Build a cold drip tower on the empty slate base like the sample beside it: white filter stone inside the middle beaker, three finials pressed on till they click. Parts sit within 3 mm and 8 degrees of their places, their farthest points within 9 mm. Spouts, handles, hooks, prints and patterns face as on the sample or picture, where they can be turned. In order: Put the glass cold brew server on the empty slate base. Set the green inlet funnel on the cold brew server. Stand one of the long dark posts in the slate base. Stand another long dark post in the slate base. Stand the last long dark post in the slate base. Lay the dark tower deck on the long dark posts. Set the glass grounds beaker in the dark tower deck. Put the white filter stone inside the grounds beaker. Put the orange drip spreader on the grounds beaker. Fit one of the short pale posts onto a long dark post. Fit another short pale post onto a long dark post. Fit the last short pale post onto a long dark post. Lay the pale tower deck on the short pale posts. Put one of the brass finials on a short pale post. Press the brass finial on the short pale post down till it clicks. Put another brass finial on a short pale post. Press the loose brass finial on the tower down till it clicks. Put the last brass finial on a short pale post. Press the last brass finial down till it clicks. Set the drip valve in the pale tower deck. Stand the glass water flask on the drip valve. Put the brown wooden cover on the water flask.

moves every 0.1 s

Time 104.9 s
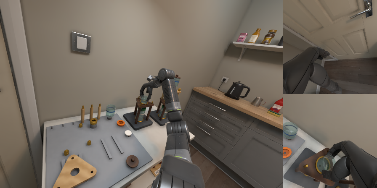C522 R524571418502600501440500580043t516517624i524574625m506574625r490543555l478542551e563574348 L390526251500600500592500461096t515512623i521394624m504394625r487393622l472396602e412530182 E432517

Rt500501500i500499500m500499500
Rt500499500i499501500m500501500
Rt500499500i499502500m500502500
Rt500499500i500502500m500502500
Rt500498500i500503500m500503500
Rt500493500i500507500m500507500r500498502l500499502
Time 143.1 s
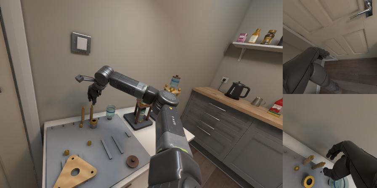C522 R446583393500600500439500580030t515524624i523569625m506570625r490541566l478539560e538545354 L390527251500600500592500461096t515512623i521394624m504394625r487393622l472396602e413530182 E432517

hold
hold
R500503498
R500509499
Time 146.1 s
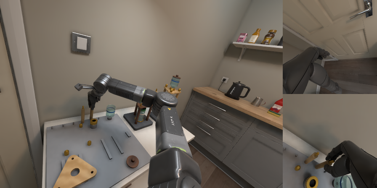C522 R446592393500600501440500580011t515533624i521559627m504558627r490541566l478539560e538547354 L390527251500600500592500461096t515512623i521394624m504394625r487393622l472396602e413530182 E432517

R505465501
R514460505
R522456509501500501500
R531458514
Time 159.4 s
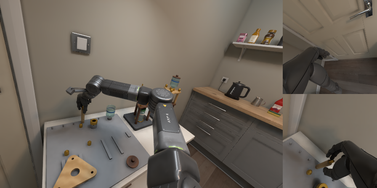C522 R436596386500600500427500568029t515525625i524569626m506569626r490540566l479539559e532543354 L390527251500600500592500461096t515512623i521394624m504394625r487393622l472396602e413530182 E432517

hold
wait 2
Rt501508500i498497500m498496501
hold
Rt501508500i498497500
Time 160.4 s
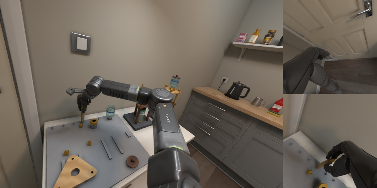C522 R436597386500600500427500568014t516534625i522564626m503562626r490540566l479539559e532544354 L390527251500600500592500461096t515512623i521394624m504394625r487393622l472396602e412530182 E432517

Ri500497500m500496500
Ri500497500m500495499
Rt499502499i500497500m501495499
Rt499503499i499497500m501494498
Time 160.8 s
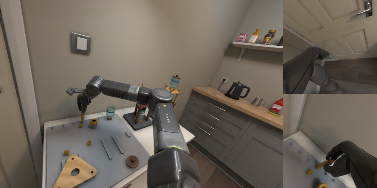C522 R436597386500600500427500568012t516532625i522561626m503558626r490540566l479539559e532544354 L390527251500600500592500461096t515512623i521394624m504394625r487393622l472396602e412530182 E432517

Rt499505498i499497500
R501497499t499506498i499497500
R501490499t499508498i500497500
R501481499t499510498
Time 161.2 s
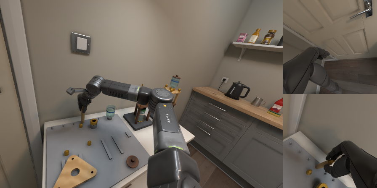C522 R436595386500600500427500568011t516532624i521560627m504557626r490540566l479539559e532543354 L390527251500600500592500461096t515512623i521394624m504394625r487393622l472396602e413530182 E432517

R506473499t499511497i500495499
R514469501e510501500
R527467504e520505500
R537467506
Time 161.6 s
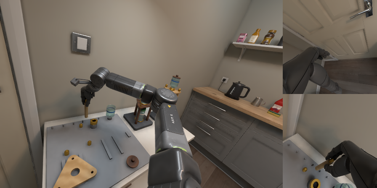C522 R442584387500600501427499568010t516534624i521560627m504558627r490540566l479539559e538543354 L390527251500600500592500461096t515512623i521394624m504394625r487393622l472396602e413530182 E432517

R544467508500500501500t498501500
R546470508
R546473508500500501500t498502500
R546473508t499506498i500497499
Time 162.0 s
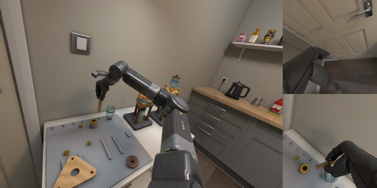C522 R460572391498600501427498568012t514530625i521558627m504556626r490540566l479539559e551549353 L390527251500600500592500461096t515512623i521394624m504394625r487393622l472396602e412530182 E432517

R548474509501500500500t500510497
R548474509t500513496
R547476508501500500500
R548476509
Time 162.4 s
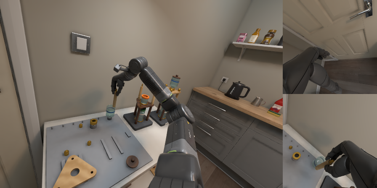C522 R480562395497600502427496568010t514533624i522559627m504557627r490540566l479539559e559557351 L390527251500600500592500461096t515512623i521394624m504394625r487393622l472396602e412530182 E432517

R549477509500500500500
R549478509500500501500t499502500
R549479509t499503500
R549481509t500504500
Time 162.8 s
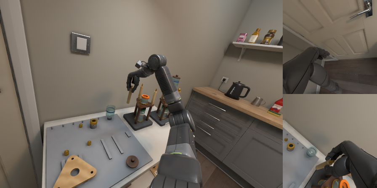C522 R500553399495600502427495568012t514531625i522558627m504557626r490540566l479539559e563562349 L390527251500600500592500461096t515512623i521394624m504394625r487393622l472396602e412530182 E432517

R546483509501500500500t501508498
R540488507t501511497
R528496505t502513496i500497499
R515502502
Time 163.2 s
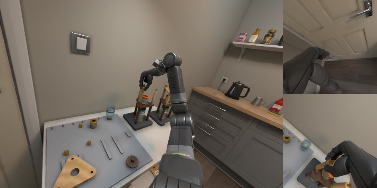C522 R516549403495600503427494568010t514533625i522559627m504557626r490540566l479539559e563564349 L389527251500600500592500461096t515512623i521394624m504394625r487393622l472396602e412530182 E432517

R506502500
hold
hold
R501499499
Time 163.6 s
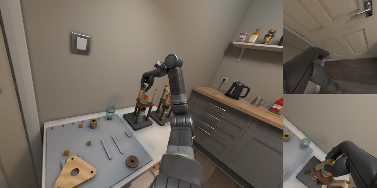C522 R518550403495600503427495568010t515534625i522560627m504558627r490540566l479539559e564565349 L389527251500600500592500461096t515512623i521394624m504394625r487393622l472396602e412531182 E432517

R501501499
R501503499
R501503499500500501500
R501502499
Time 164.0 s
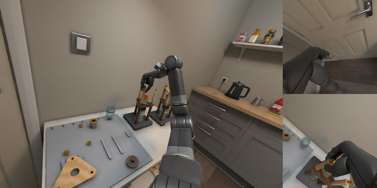C522 R518552403494600502427494568010t515534625i522560627m504558627r490540566l479539559e564566348 L389527251500600500592500461096t515512623i521394624m504394625r487393622l472396602e412530182 E432517

R501502498e504503498
R501503498e505501498
R501504499e503504498
R500503499
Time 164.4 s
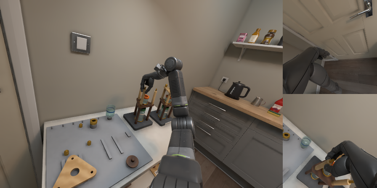C522 R519553403494600503427494568010t515534624i522560627m504558627r490540566l479539559e565567348 L390526251500600500592500461096t515512623i521394624m504394625r487393622l472396602e412530182 E432517

R500503499
R501498499
R501498499
hold
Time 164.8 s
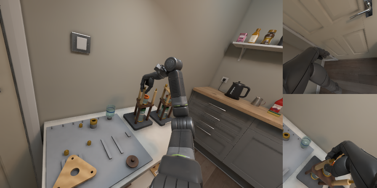C522 R519553403494600503427494568010t516534624i522560627m504558627r490540566l479539559e565567348 L390526251500600500592500461096t515512623i521394624m504394625r487393622l472396602e412530182 E432517

hold
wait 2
Rt499500500i500496499m500496499
Ri500499500m500499500
Rt500500499i500501500m500501500
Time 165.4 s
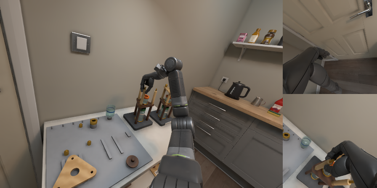C522 R518553403494600503427494568011t515532625i523560627m504557627r490540566l479539559e565567348 L390526251500600500592500461096t515512623i521394624m504394625r487393622l472396602e412530182 E432517

Rt500500499i499502500m500502500
Rt500499500i499503500m500503500
Rt500498500i499503500m500503500
Rt500495500i500506499m500506499
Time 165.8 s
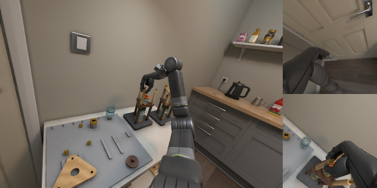C522 R518553403494600502427494568016t515531624i522563627m504561627r490540566l479539559e565567348 L390526251500600500592500461096t515512623i521394624m504394625r487393622l472396602e412530182 E432517

Rt500497500i501503499m501505499
Rt500499500i502501499m502503499
Rt500501500i502499499
R500497498
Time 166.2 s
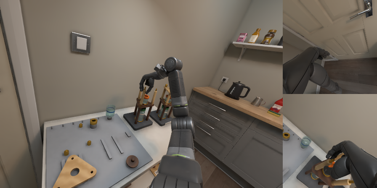C522 R518553403494600502427494568022t515529624i523565626m505565626r490540566l479539559e565567348 L390526251500600500592500461096t515512623i521394624m504394625r487393622l472396602e412530182 E432517

R500493499500500498500i500499500m501499500
R500488499499500496500
R499487499498500496500
R499489499499500497500
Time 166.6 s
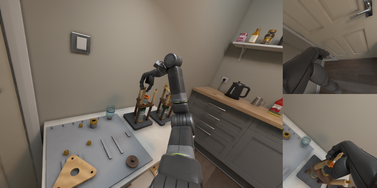C522 R518550403498600501427498568020t515529624i523565626m506564626r490540566l479539559e564563349 L390526251500600500592500461096t515512623i521394624m504394625r487393622l472396602e412530182 E432517

hold
R501497499500500499500
hold
hold
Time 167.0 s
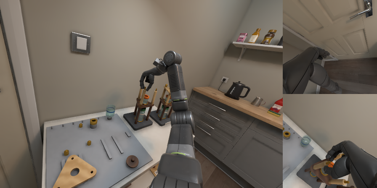C522 R518549403500600500427500568020t515529624i523564626m506564626r490540566l479539559e563561349 L390526251500600500592500461096t515512623i521394624m504394625r487393622l472396602e412530182 E432517

Rt500503500i500496500m500496500
Rt500504500i500494500m500494500
Rt500504500i500494499m500494499
Rt500504500i500495499m500496499
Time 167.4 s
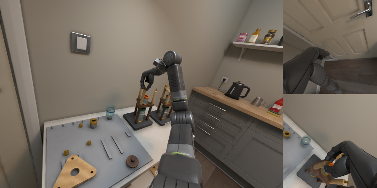C522 R518549403500600500427500568010t515533624i523558625m506558625r490540566l479539559e563561349 L390526251500600500592500461096t515512623i521394624m504394625r487393622l472396602e412530182 E432517

Rt500504500i500497500m500498500
Rt500501500i501500500m500499500
Rt500506498i500497499m500496499r500500499l500500499
Rr500500497l500500498
R501499498l501500497
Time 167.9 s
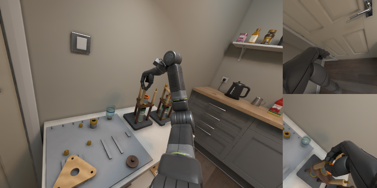C522 R518549403500600501427500568004t515537624i524555624m507557625r490540565l478539558e563561349 L390526251500600500592500461096t515512623i521394624m504394625r487393622l472396602e412530182 E432517

R501502498r500500497
R501504498r500500497l501500498
R501506499l500500498
R501508499r500501498l500501498
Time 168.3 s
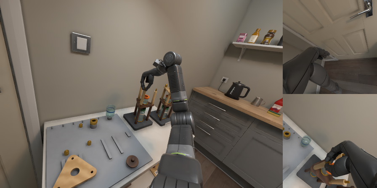C522 R518549403500600501427499568004t516536624i523554624m507556625r490540561l479540555e563562349 L390526251500600500592500461096t515512623i521394624m504394625r487393622l472396602e412530182 E432517

R501509500499500500500
R501510500
R501510500r499500500l500500501
R501510500
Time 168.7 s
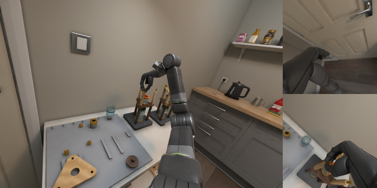C522 R518552404500600501426499568004t516537623i523554624m507557625r490541560l479540554e564564349 L390527251500600500592500461096t515512623i521394624m504394625r487393622l472396602e412530183 E432517

R501509500t500505499i499499500m499495498
R502510500
R502511500t501507498i499497499m499493497r500501499l500500499
R501511500
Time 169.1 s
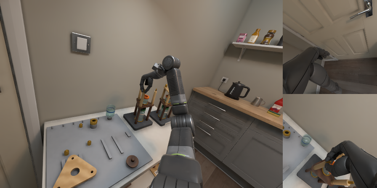C522 R518553404499600501426499568003t516537623i523554624m506556625r490541560l478540555e564565349 L390527251500600500592500461096t515512623i521394624m504394625r487393622l472396602e412530183 E432517

R501512500t501509497i500496499m500493497r500501498l500500498
R501499500t501511497
R502499500499500499500t501512496r500501498l501501498
Rt500513496i498494498m500492496
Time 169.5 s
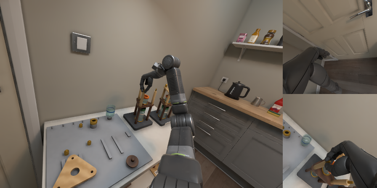C522 R518553404500600501426499568002t516538623i524554625m506556625r490542558l478541553e564564349 L390527251500600500592500461096t515512623i521394624m504394625r487393622l472396602e412530183 E432517

Rt500514495i498493497m500492496r500501498
hold
hold
R501499499t500512495i499495498m500493496
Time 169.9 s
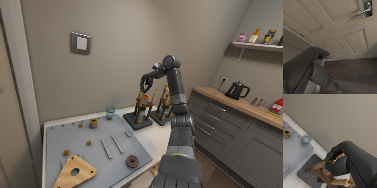C522 R518553404500600501426499568002t516538623i524555625m506556625r490543557l479541552e564565349 L390526251500600500592500461096t515512623i521394624m504394625r487393622l472396602e412530182 E432517

R501498499t499497500i500508501m500507500r500499502l500500501
Rt499476502i502522502m500520501r500496505l501498505
Rt499466501i501530501m500532500r500498505l500498504
Ri500526500
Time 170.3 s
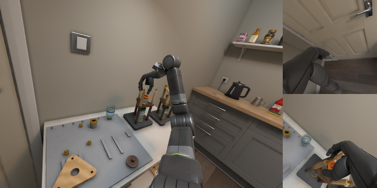C522 R518553404500600501426500568052t515513625i525580626m506581626r490540562l479540556e564564349 L390526251500600500592500461096t515512623i521394624m504394625r487393622l472396602e412530182 E432517

R500497498r500500502l500500502
R500491498i499506499r500500502
R500484497r500500502l500500502
R497483492500497500500r500500502l500500502
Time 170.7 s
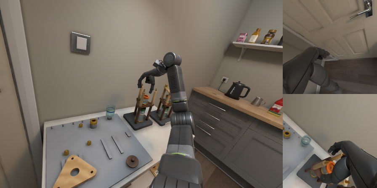C522 R518549403500600501426500568070t515505624i524589625m506589625r490540564l478539558e563562349 L390526251500600500592500461096t515512623i521394624m504394625r487393622l472396602e412530182 E432517

R492489485500492500500r500500502
R486501475500487500500r500500502
R482512468500483500500
R480518464500481500500
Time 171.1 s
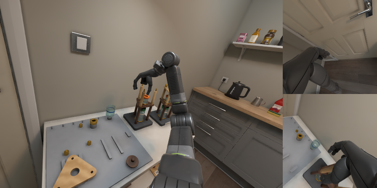C522 R512551393500600501414500551070t515504624i524589625m506589625r490540566l478540559e564563349 L390526251500600500592500461096t515512623i521394624m504394625r487393622l472396602e412530182 E432517

R480520463500480500500
R480520463499480500500
R480521464499480501500
R480521464499480501500e506513495
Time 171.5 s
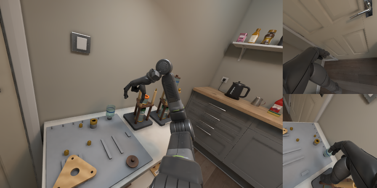C522 R503560378500600501403500525070t515504624i524589625m506589625r490540566l478540559e566571347 L390526251500600500592500461096t515512623i521394624m504394625r487393622l472396602e412530182 E432517

R479522464500480500500e506511495
R480521464500480500500e504510496
R480522464499480501500e504510496
R480523464499480501500
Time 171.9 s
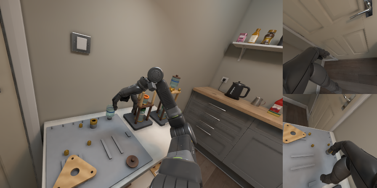C522 R494570364500600501400500496070t515504624i524589625m506589625r490540566l478540559e568575345 L390526251500600500592500461096t515512623i521394624m504394625r487393622l472396602e412530182 E432517

R480522464500480500500
R480521464500480500500
R480522464499480500500
R480522465499481501500
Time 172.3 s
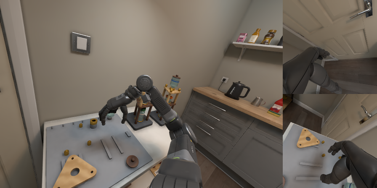C522 R486579349501600501405501467070t515504624i524589625m506589625r490540566l478540559e568576345 L390526251500600500592500461096t515512623i521394624m504394625r487393622l472396602e412530182 E432517

R480523465500481501500
R480522465500480500500
R480522465500480500500
R480522464499480501500
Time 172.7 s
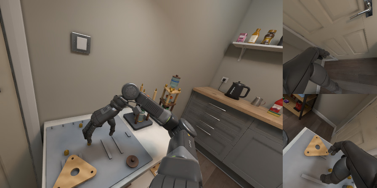C522 R477589335501600501418501442070t515504624i524589625m506589625r490540566l478540559e566572347 L390526251500600500592500461096t515512623i521394624m504394625r487393622l472396602e412530182 E432517

R480523465499480501500
R480523465500480500500
R480522465500481500500
R480522465500481501500
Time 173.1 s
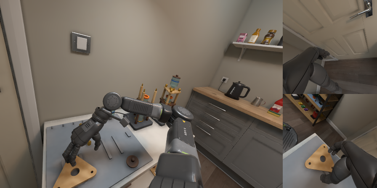C522 R469599320501600500438501421070t515504624i524589625m506589625r490540566l478540559e558558351 L390526251500600500592500461096t515512623i521394624m504394625r487393622l472396602e412530182 E432517

R481522466500481501500e462458508
R482521468500482501500
R483518472500484501500
R487513479500488501500
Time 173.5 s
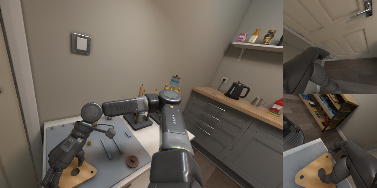C522 R461608308501600501460501408070t515504624i524589625m506589625r490540566l478540559e541543354 L390527251500600500592500461096t515512623i521394624m504394625r487393622l472396602e412530182 E432517

R492508486500492501500
R497503493
hold
hold
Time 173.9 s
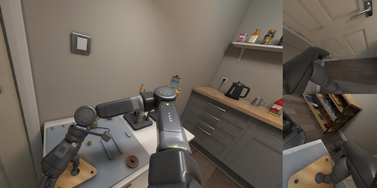C522 R460610306500600501464500407070t515504624i524589625m506589625r490540566l478540559e536541354 L390527251500600500592500461096t515512623i521394624m504394625r487393622l472396602e412530182 E432517

hold
R500506498
R500513498
R500514498499500500500
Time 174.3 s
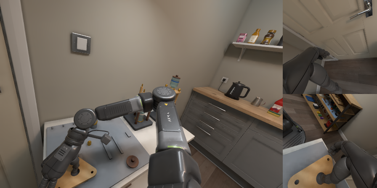C522 R460614305500600500464500407070t515504624i524589625m506589625r490540566l478540559e535541354 L390527251500600500592500461096t515512623i521394624m504394625r487393622l472396602e412530182 E432517

R500511498
R500506499500500500500
hold
hold
hold
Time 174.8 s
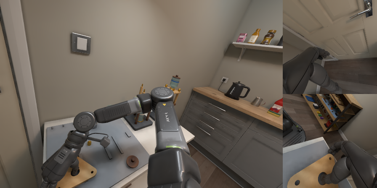C522 R460616305500600500464500407070t515504624i524589625m506589625r490540566l478540559e533542354 L390527251500600500592500461096t515512623i521394624m504394625r487393622l472396602e412530182 E432517

Rt502514500i497486500m498488500
hold
Ri498488500m498488500
Rt501514499i499487499m499488499
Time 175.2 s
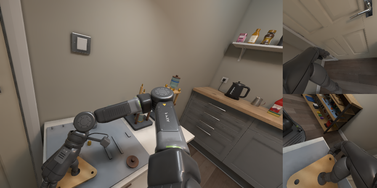C522 R460616305500600500464500407056t517510624i521581626m504580626r490540566l478540559e533542354 L390527251500600500592500461096t515512623i521394624m504394625r487393622l472396602e412530182 E432517

Rt501518500i499486499m499487499
Rt501518499m500486497
Rt501520499i499489499m501488498
Rm501490497
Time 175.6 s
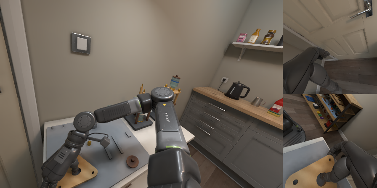C522 R460616305500600500464500407055t518508625i521578626m503577626r490540566l478540559e534542354 L390527251500600500592500461096t515512623i521394624m504394625r487393622l472396602e412530182 E432517

Rm501490498
hold
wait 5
R502492501500501500500
R504483504500504500500
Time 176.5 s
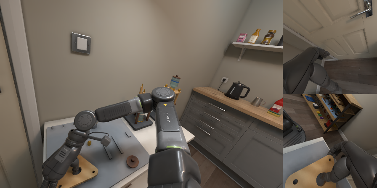C522 R460614306500600500463500407055t518508625i521578626m503577626r490540566l478540559e534542354 L390527251500600500592500461096t515512623i521394624m504394625r487393622l472396602e413530182 E432517

R508475512500509500500
R514470521500513500500
R519468528500516500500
R520468532500518500500
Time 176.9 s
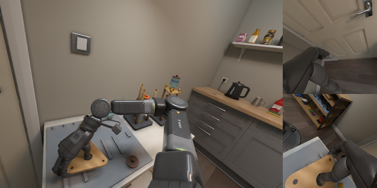C522 R466602316499600499446499416055t518508625i521578626m503577626r490540566l478540559e550548353 L390527251500600500592500461096t515512623i521394624m504394625r487393622l472396602e412530182 E432517

R520468534500519499500
R521468534500519499500
R521468534501519499500
R521468535501519499500
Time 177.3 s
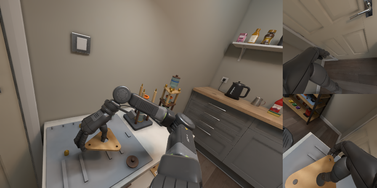C522 R474590330499600499425499434055t518508625i521578626m503577626r490540566l478540559e562566349 L390527251500600500592500461096t515512623i521394624m504394625r487393622l472396602e412530182 E432517

R521469536501519499500
R521469536500519499500
R521470536501519499500
R522469537501519500500e504501498
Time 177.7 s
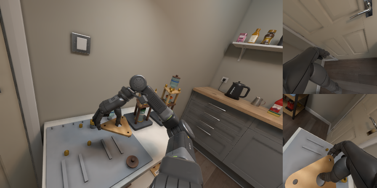C522 R483578346499600500410499457055t518508625i521578626m503577626r490540566l478540559e564574347 L390527251500600500592500461096t515512623i521394624m504394625r487393622l472396602e412530182 E432517

R521470537501519500500
R521470537501519499500
R521470537501519499500
R521471537500518499500
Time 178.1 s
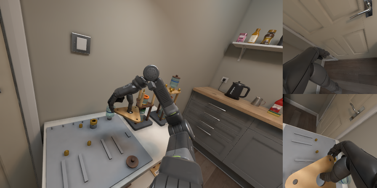C522 R492566362499600500401499484055t518508625i521578626m503577626r490540566l478540559e565573347 L390527251500600500592500461096t515512623i521394624m504394625r487393622l472396602e412530182 E432517

R521471537500519500500
R520472537501519499500
R520472538501519499500
R520473538501518499500
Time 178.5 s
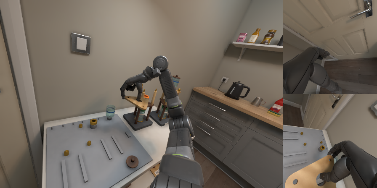C522 R500556378500600499401500511055t518508625i521578626m503577626r490540566l478540559e563567349 L389527251500600500592500461096t515512623i521394624m504394625r487393622l472396602e412531182 E432517

R521473540501519500500
R520474540501519500500
R520476541501519499500
R519477541502518499500
